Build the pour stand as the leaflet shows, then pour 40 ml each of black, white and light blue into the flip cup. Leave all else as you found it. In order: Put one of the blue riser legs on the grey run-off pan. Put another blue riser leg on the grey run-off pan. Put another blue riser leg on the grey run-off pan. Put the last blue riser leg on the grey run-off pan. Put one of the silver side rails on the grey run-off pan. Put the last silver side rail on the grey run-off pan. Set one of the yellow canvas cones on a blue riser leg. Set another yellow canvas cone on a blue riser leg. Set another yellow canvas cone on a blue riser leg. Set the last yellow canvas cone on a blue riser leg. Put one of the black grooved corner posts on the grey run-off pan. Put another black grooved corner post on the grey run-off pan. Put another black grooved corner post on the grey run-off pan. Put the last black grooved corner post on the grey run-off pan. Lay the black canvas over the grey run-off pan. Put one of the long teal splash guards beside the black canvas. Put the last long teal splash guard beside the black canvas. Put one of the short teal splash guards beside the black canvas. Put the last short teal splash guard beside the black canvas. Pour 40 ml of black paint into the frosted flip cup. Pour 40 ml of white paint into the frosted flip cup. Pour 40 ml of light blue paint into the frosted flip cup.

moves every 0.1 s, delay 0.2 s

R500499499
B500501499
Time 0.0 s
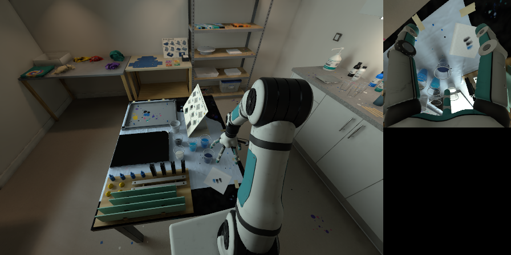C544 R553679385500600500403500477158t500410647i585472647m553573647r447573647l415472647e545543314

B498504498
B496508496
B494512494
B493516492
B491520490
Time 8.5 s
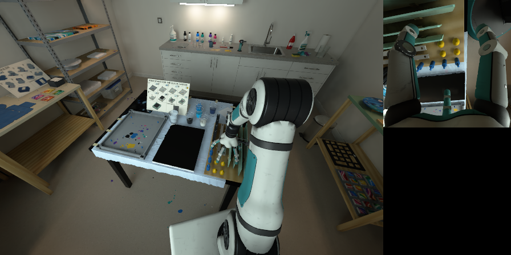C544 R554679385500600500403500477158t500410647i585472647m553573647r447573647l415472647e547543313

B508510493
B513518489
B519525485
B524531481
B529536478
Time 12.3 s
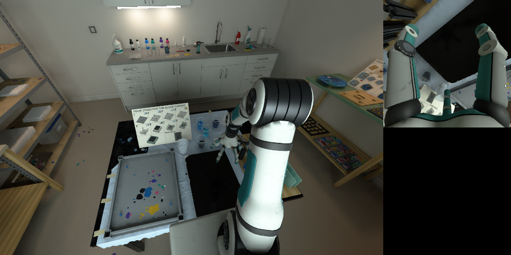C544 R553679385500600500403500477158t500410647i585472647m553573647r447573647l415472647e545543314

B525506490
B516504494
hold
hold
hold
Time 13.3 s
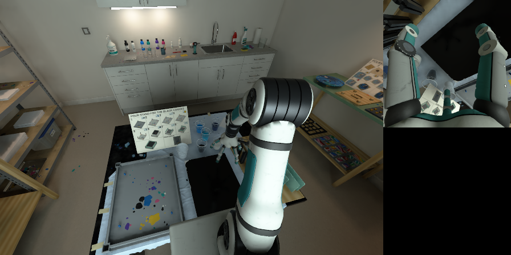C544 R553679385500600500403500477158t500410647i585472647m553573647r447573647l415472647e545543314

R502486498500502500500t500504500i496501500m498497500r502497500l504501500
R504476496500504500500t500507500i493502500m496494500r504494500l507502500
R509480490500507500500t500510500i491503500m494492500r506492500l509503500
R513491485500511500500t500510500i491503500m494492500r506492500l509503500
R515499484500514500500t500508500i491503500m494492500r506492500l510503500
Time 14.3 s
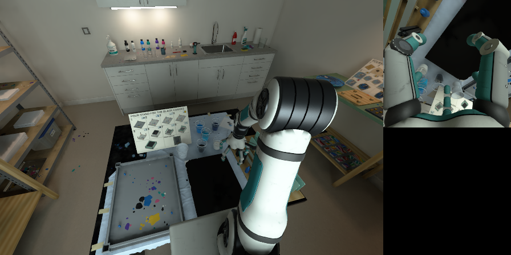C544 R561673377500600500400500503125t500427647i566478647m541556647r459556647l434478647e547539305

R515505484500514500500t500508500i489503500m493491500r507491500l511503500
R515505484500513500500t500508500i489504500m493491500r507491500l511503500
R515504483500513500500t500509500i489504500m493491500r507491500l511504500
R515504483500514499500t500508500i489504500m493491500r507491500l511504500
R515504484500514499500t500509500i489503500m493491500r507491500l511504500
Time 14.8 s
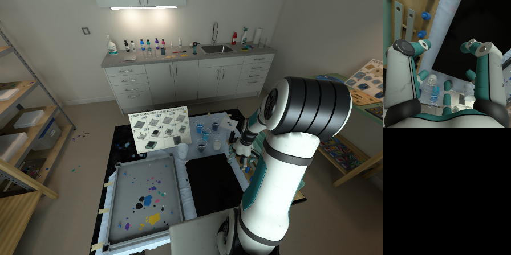C544 R568676369500600500404500528095t500439647i550484647m531543647r469543647l450484647e549538303

R515505484500514500500t500510500i489503500m493490500r507490500l511503500
R515505484500514500500t500511500i489504500m493490500r507490500l511503500
R515505484500514500500t500511499i494502499m497495499r503495499l506502499
R515504484500513500500t500511499i494502499m497495499r503495499l506502499
R514505484499513500500t500511500m498497500r502497500
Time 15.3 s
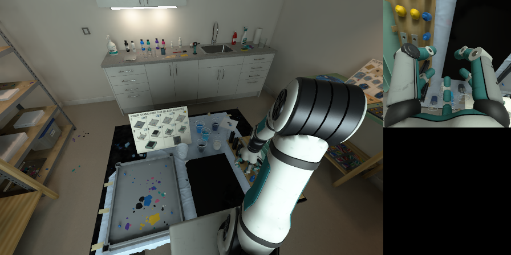C544 R576679360500600500415500552062t500454647i534489647m521529647r479529647l466489647e552537300

R514505484499514500500t500505500i499500500m499499500r501499500l501500500
R515505484500514499500t500506498i489504496m493491496r507491496l511504496
R515504484500514499500t500501500i499500500m499499500r501499500l501500500
R515504484500514500500t500502500
R515505484500514500500t500508497i492503496m494492496r506492496l508503496
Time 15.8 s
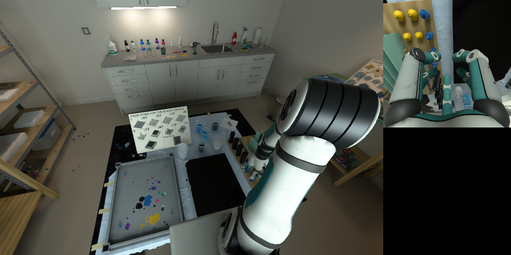C544 R584681352500600500430500572043t500468646i527491646m517523646r483523646l473491646e555537299

R514505484500513500500t500500501i502500501m501502501r499502501l498500501
R514505484500513500500t500499500i500500501m501500500r500501500l500500501
R515505484500514499500t500498502i506498503m504506503r496506503l494498503
R515505484500514499500m502503501
R514504484500514500500r498502501
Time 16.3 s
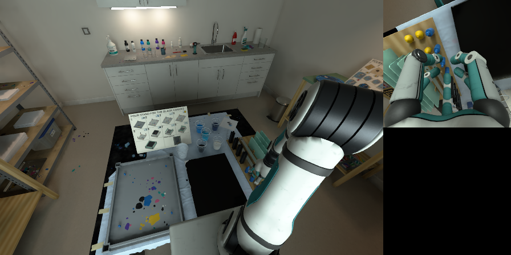C544 R592684344500600500451499587037t500471646i524492645m515520645r485521645l476492645e559537297

R514504484500514500500
R515505484499513500500
R515508484499513500500
R514513485500513499500
R511523488500511499500
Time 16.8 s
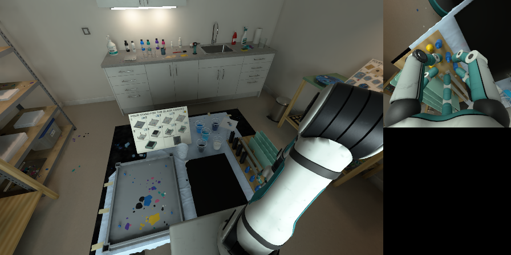C544 R600687336500600500474500597042t500471647i527491647m517523647r483524647l473491647e563538296

R507531492500507500500
R503528497500503500500
R501519499
R499509499
R499504499
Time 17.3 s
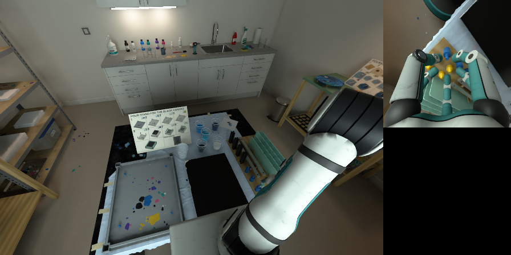C544 R605699331500600500490500600042t500471647i528491647m517523647r483524647l473491647e573544302

hold
hold
R500500500
hold
hold
hold
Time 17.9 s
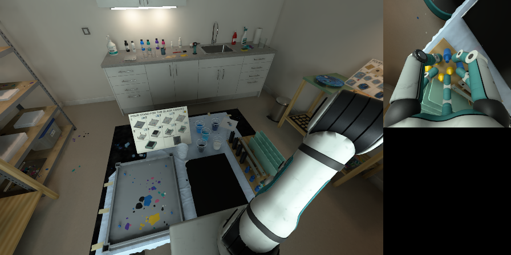C544 R605702331500600500490500600042t500471647i528491647m517523647r483524647l473491647e575546304

hold
R499499499
hold
hold
R500499499
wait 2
R500510500
R500521500500501500500
R500529500
R500529500
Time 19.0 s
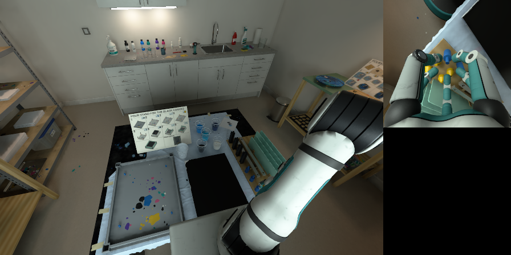C544 R605705331500600500490500600042t500471647i528491647m517523647r483524647l473491647e577547305

R499524500
R499516499
R500507499
hold
hold
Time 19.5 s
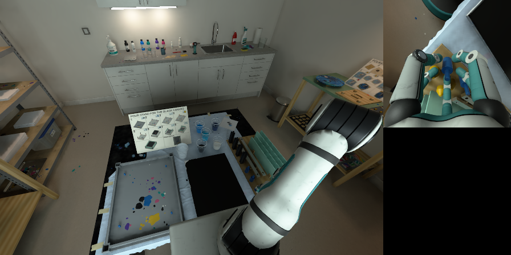C544 R605717331500600500491500600042t500471647i528491647m517523647r483524647l473491647e585556312

R499499500t500502500i498500500m499499500r501498500l502501500
Rt500505500i495502500m497496500r503495500l505502500
Rt500508500i492503500m495493500r505493500l508503500
Rt500510500i490503500m494491500r507491500l510503500
Rt500511500i489503500m494491500l510503500
Rt500504498i493502497m496495497r504494497l507502497
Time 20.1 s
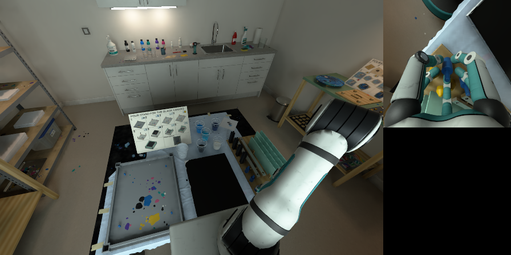C544 R605717331500600500491500600033t500476647i523493647m514520647r485520647l477493647e585556312

Rt500508495i487504492m492489492r508489492l513504492
Rt500513491i481506487m488483487r513483487l519506487
Rt500514492i481507488l519506488
Rr512484488
hold
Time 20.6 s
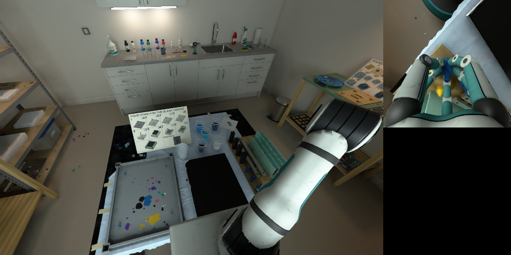C544 R605717331500600500491500600018t500483646i516494646m510514646r490514646l484495646e585556312

Ri481506488
hold
R500497499
R500485499
R497472501
R484470510
R469477519
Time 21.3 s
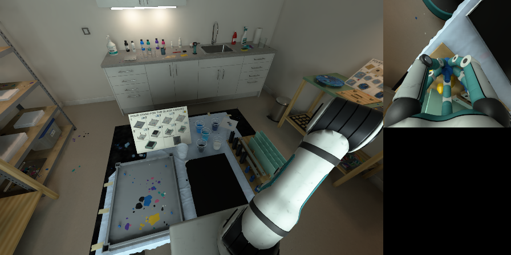C544 R605713331500600500491500600018t500483646i516495646m510514646r490514646l484495646e583555311

R459488525
R454496527
R452500527
R450500524
R449500521
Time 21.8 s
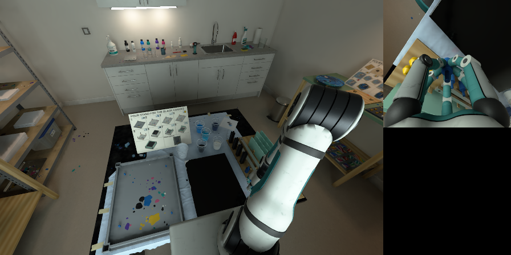C544 R586705342501600500491500600018t500483646i516495646m510514646r490514646l484495646e569547312

R448500519
R447500516
R446500513
R446500509
R446500506
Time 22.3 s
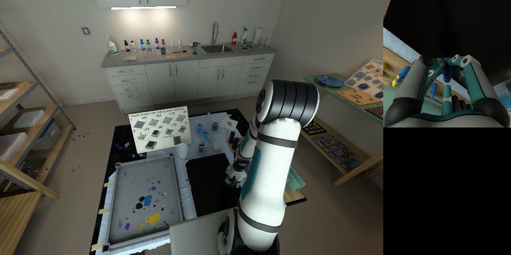C544 R559705352501600500491500600018t500483646i516495646m510514646r490514646l484495646e553547319

R445500503
R445499500
R445499498
R445500497
R445500496
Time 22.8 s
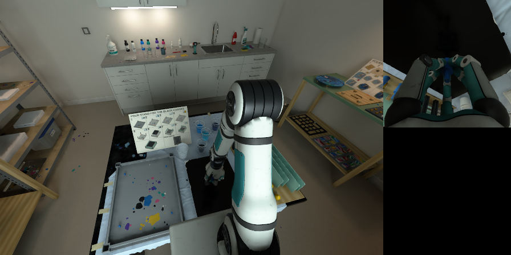C544 R530705354501600500491500600018t500483646i516495646m510514646r490514646l484495646e536547320

R446500497
R446500499
R446500501
R445500504
R446499507
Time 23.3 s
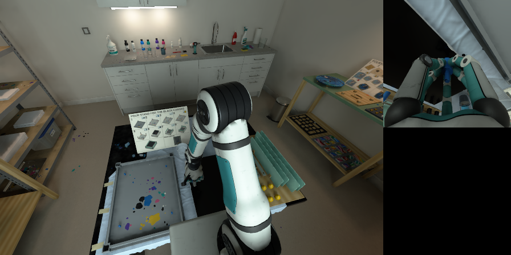C544 R501706353501600500491500600018t500483646i516495646m510514646r490514646l484495646e519548318

R447499509
R447499511
R447500511
R447500511
R447499511
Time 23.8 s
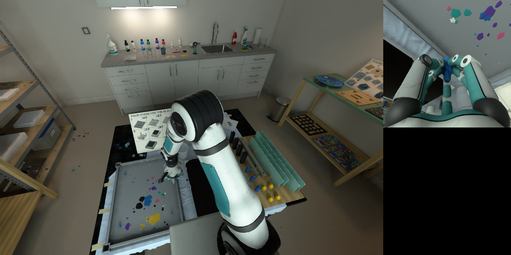C544 R472706358501600500491500600018t500483646i516495646m510514646r490514646l484495646e505554318

R448499511
R448499511
R447499511
R447499511
R448499510
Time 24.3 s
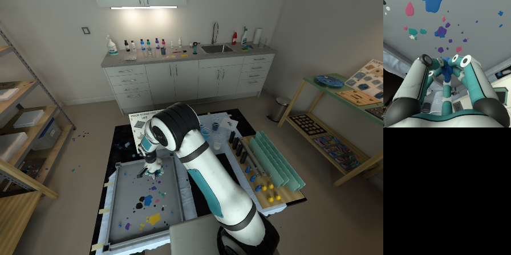C544 R444706364501600500491500600018t500483646i516495646m510514646r490514646l484495646e492563318

R448499510
R448499511
R447499511
R448499510
R453499509
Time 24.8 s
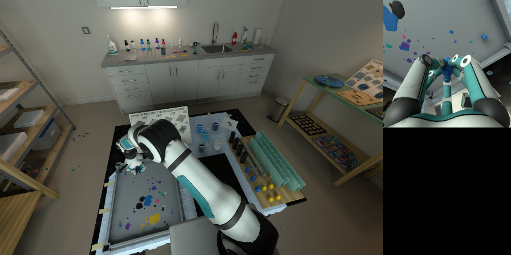C544 R415706370501600500491500600018t500483646i516495646m510514646r490514646l484495646e480579320

R458500509
R471504506
R486509503
R496508501
R500504500i481507488m489484488r511484489l518506489
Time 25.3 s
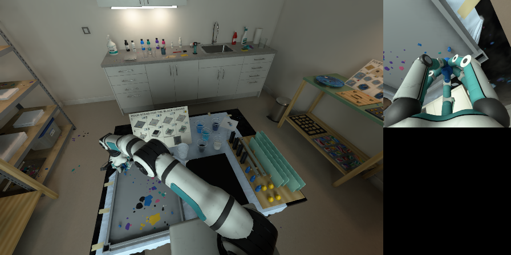C544 R394708374501600500491500600018t500483646i516495646m510514646r490514646l484495646e471601320

hold
R501499499
hold
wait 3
R503498499
hold
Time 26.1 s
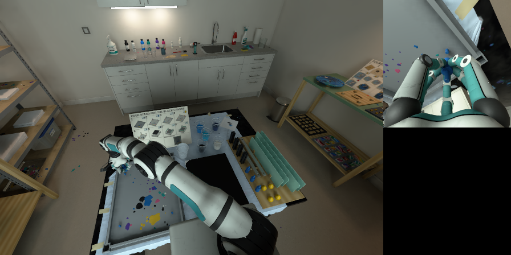C544 R393710374500600500491500600018t500483646i516495646m510514646r490514646l484495646e470605321

hold
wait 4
R501499498
R500500497
R499501496
R499502496
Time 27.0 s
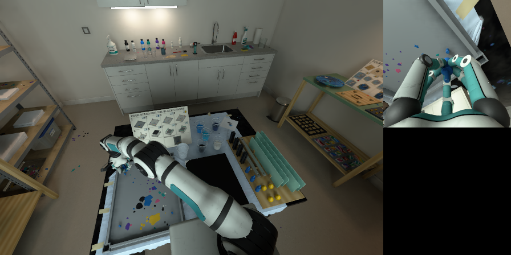C544 R394710374500600500491500600018t500483646i516495646m510514646r490514646l484495646e470604321

R499502496
R499502496
R499502496
R499502496
R499502496
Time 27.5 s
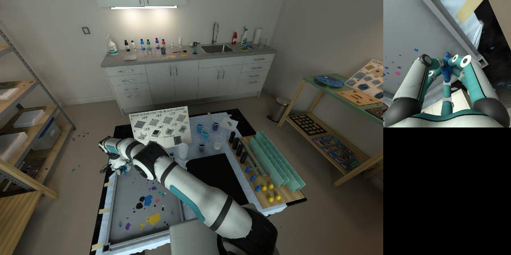C544 R393711372500600500491500600018t500483646i516495646m510514646r490514646l484495646e469605320

R499502495
R500502496
R501503498
R501504499
R501504499
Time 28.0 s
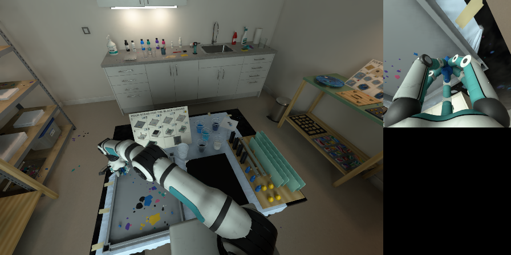C544 R391713371500600500491500600018t500483646i516495646m510514646r490514646l484495646e468606319

R501504499
R502504499
R502504499
R501504499
R501504499
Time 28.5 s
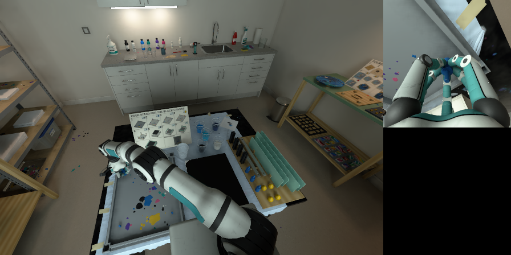C544 R391716371500600500491500600018t500483646i516495646m510514646r490514646l484495646e468609319

R501504499
R501503499
hold
hold
R501499499
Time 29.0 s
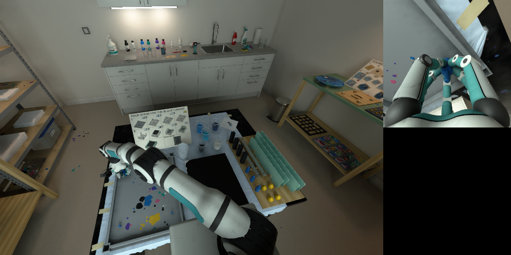C544 R391718371500600500491500600018t500483646i516495646m510514645r490513646l484495646e468611320

hold
hold
hold
R501498499
hold
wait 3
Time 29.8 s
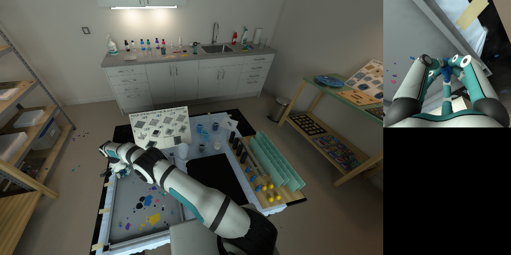C544 R391718371500600500491500600018t500483646i516495646m510514645r490513646l484495646e468611319

Rt500507496i490504494m494492495r506492495l510503495
Rt500501500i499500500m500499500r500499500l501500500
Rt500499500i501500500m501500500r500501500l499500500
Rm500500499
Rt500499499i500500499m500500499r500500499l500500499
Ri501500499m500501499r499500499l499500499
Rt500498500i502499500m501502500r499502500l498499500
Ri502499500r499502500l498499500
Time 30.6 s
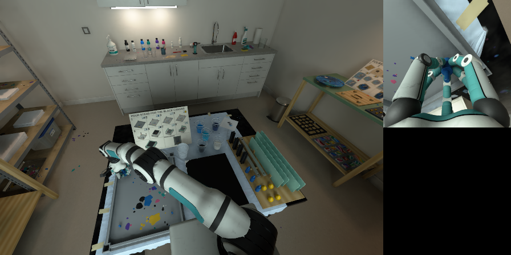C544 R391718371500600500491500600022t500481646i518494646m511516646r489515646l482494646e468611319

R502493499t500499500m501501500
R502484499t500499500i501500500m501501500r499501500l498500500
R504473499t500496500i504499500m503503500r498503500l496499500
R507466499t500492501i507498501m505506501r496506501l493498501
R517470498
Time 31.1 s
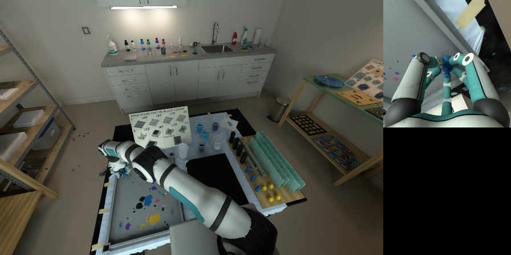C544 R391714370500600500491500600027t500479646i520493646m513517646r487517646l479493646e468608319

R533483496r497504500
R546494494l498499500
R553496493i501500500
R555496492500499500500
R556495493
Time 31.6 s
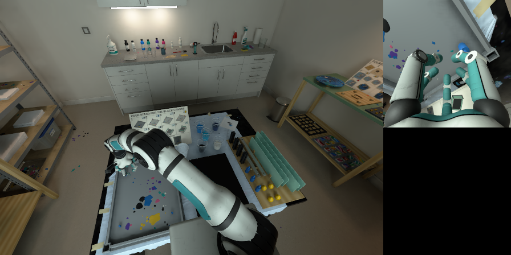C544 R406705369500600500491500600041t500471647i527491647m517523647r483523646l473491647e474587318

R557496492499499499500
R557496492
R556496493
R556496493
R557496492500499499500
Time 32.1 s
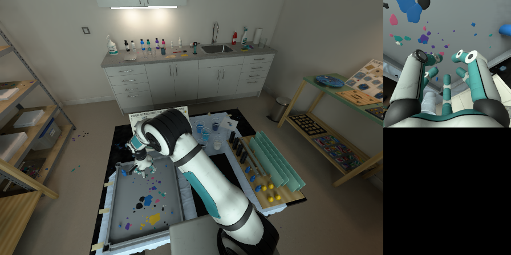C544 R436703365500600500490500599042t500471647i527491647m517523647r483523646l473491647e487568318

R557496492
R556496493
R556496493
R556496493500499500500
R556496492
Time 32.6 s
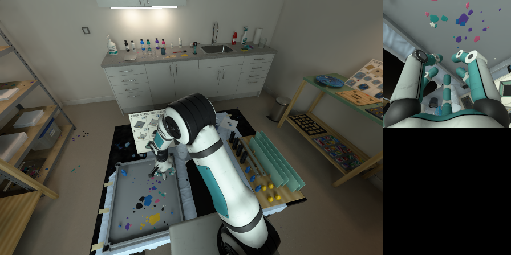C544 R465701362500600500489500599042t500471647i527491647m517523647r483523646l473491647e501556317

R557496492
R557496493
R556496493
R556497492500499499500
R556497493
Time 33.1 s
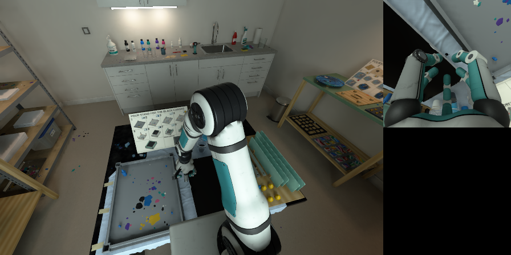C544 R495700359499600500488500599042t500471647i527491647m517523647r483523646l473491647e516548316

R557496494
R557496495
R557496496
R556497497500499499500
R557496498
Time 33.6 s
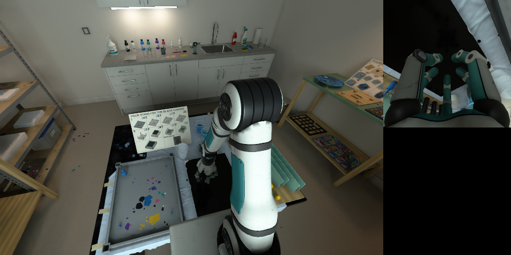C544 R524698356499600500487500599042t500471647i527491647m517523647r483523646l472491647e531543314

R557496497
R557497494
R556497492500499499500
R556496490
R556496489
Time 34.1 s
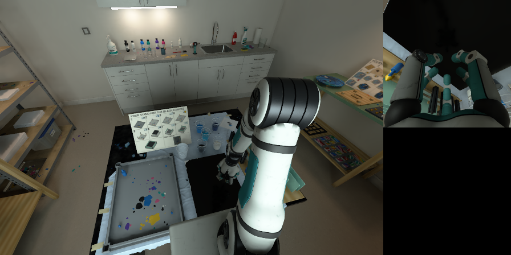C544 R554697354499600500486500599042t500471647i527491647m517523647r483523646l472491647e546542312

R556496488
R556497490
R556497492500499499500
R554498493
R549504494
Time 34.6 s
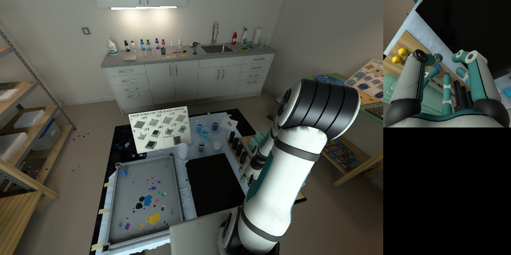C544 R583695348499600500485500599042t500471647i527491647m517523647r483523646l472491647e559542308

R539511495
R522515498
R507514500
R500509500
R500504500
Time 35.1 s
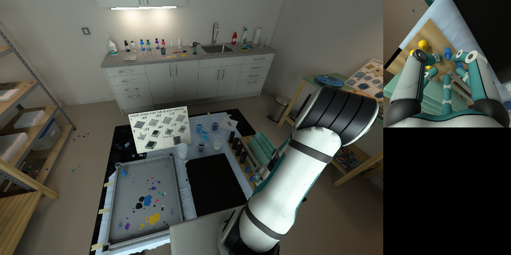C544 R602700346499600500484500599042t500471647i527491647m517523647r483523646l472491647e571546309

R500502500
hold
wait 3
R499499499
R498500499
hold
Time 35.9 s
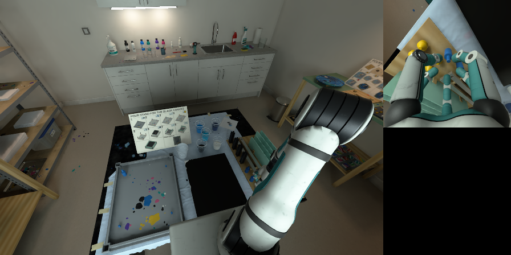C544 R602702346500600500484500599042t500471647i527491647m517523647r483523646l472491647e573548311

hold
R499501500
R498510500
R498520500
R499528500
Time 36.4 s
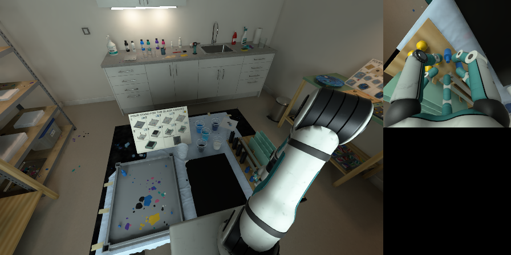C544 R601702346500600500484500599042t500471647i527491647m517523647r483523646l472491647e573548311

R499529500
R498524499
R499515499
R500507500
hold
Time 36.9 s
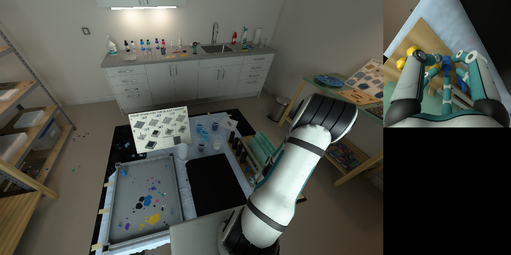C544 R600715346500600500484500599042t500471647i527491647m517523647r483523646l472491647e579557319

hold
Rt500502500i498501500m499499500r501499500l502501500
Rt500506500i494502500m497496500r503496500l505502500
Rt500509500i491503500m495493500r505494500l508503500
Rt500510500i490503500m493491500r506492500l510503500
Rt500505500i494502500m493491500r507491500l511503500
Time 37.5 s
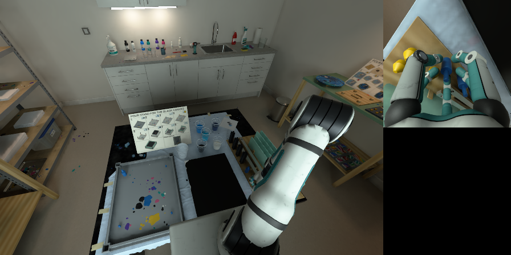C544 R600717346500600500484500599038t500474647i525492647m516522647r484522646l474492647e580559320

Rt500506500i494502500m496495500r503496500l506502500
Rt500502499i497501498m498498498r501499499l503501498
Rt500508496i489503494m494492494r505493495l510504494
Rt500512493i483505489m489485489r510486490l518506489
Rt500511494i485505491m490487491r509487491l516505490
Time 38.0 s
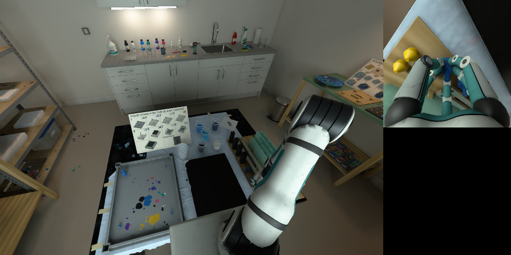C544 R601717346500600500484500599021t500482648i517495648m511515648r489516648l482494648e580558320

hold
Rr508488492
hold
hold
R498484499
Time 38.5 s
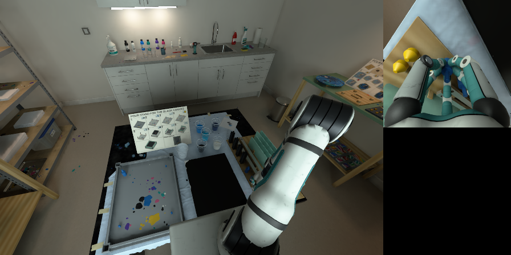C544 R600717346500600500484500599019t500484646i516495646m510514647r490515646l483495647e580558320

R493471499
R474474499
R454488500t500511494i484505491m489486490r509486491l517505490
R445496504t500510494i486504492m490487491r508488492l515505491
R444498507t500511494i484505491m489486490r509486491l517505490
